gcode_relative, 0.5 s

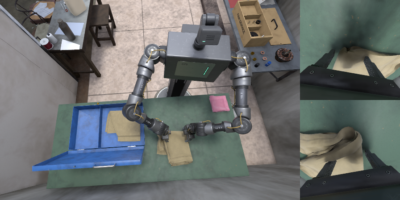R 490 -102 27, 9 22 -97, -98 -18 -13, 90. L 472 51 30, 16 -18 -97, 96 25 11, 90. Base. Camera 649 -187 1333, -33 -6 -94, -11 99 -3

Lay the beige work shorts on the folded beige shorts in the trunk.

T1 G91 G1 X1.5 Y-7.6 Z-10.2
T2 G91 G1 X0.1 Y-0.9 Z-12.8
